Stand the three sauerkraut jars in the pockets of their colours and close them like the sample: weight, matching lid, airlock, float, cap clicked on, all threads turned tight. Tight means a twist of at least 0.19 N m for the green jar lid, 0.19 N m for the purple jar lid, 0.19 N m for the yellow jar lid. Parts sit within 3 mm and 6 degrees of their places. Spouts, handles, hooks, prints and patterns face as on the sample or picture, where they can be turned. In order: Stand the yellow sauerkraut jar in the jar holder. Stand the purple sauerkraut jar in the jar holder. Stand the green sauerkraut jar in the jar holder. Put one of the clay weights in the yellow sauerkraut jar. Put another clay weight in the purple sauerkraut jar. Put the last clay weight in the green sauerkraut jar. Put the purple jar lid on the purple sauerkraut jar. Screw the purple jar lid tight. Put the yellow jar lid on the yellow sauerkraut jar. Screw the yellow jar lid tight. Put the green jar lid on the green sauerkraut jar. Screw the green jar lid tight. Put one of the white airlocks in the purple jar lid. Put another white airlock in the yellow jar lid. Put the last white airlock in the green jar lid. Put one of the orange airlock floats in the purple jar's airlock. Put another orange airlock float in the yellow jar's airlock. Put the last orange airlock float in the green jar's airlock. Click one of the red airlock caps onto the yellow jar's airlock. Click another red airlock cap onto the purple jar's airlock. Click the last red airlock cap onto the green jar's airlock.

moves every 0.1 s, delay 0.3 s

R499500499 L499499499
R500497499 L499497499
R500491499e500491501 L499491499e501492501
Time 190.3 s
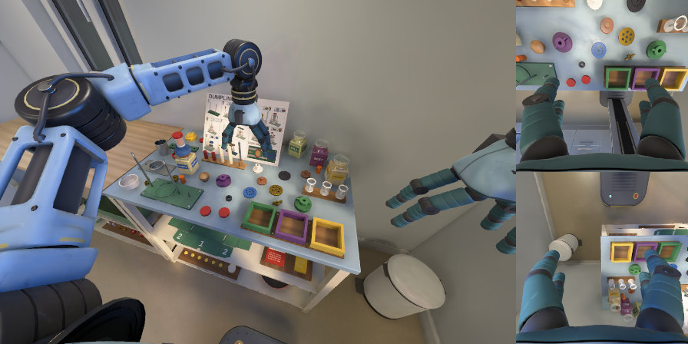C543 R570558284500600500405500530112t519434631i519566631m481566631r481434631e604505216 L489572357500600500595500469112t519566631i519434631m481434631r481566631e428529312 E518543

R500482499e500482501 L500482499e501482501
R499473499e499474501 L500473498e502474500
R499468498e498472501 L500468498e502472500
R499467498e498472501 L499468498e502473500
R499471499e499473501 L499471499e502474501
R499474499e500474502 L500474499e501474501
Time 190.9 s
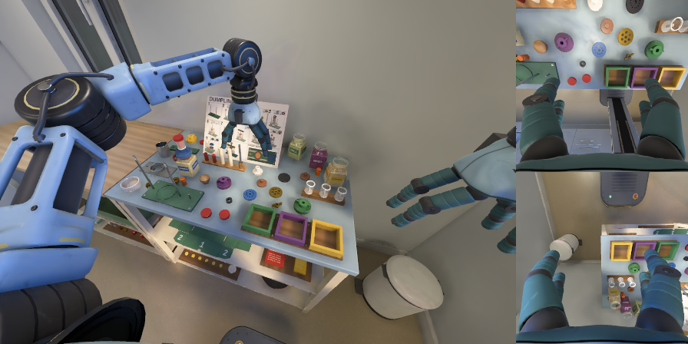C543 R570557284500600500405500530112t519434631i519566631m481566631r481434631e604504216 L489571357500600500595500469112t519566631i519434631m481434631r481566631e428527312 E518543

R500475499e500473502 L500474500e501474501
R500475499e501473502 L500475499e501474501
R500480499e501475502 L499479499e500476501
hold
R499495499
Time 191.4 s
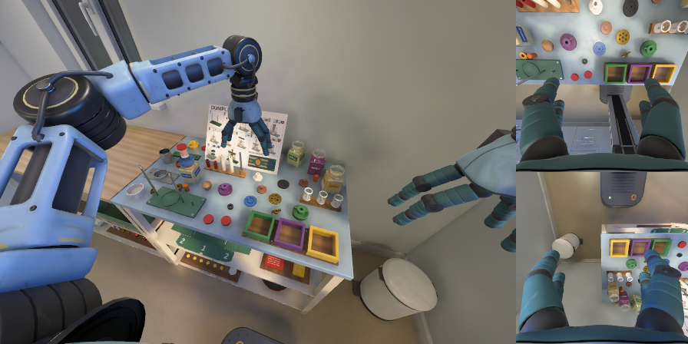C543 R570556284500600500405500530112t519434631i519566631m481566631r481434631e604504215 L489571357500600500595500469112t519566631i519434631m481434631r481566631e428527312 E518543

hold
hold
hold
hold
R506499495
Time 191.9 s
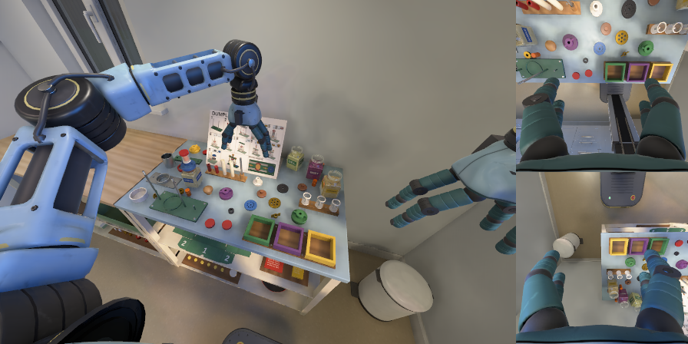C543 R570558284500600500405500531112t519434631i519566631m481566631r481434631e604505216 L489572357500600500595500469112t519566631i519434631m481434631r481566631e428529312 E518543

R514499492
R526500487
R535500484
R545500479
R550499477e522535476
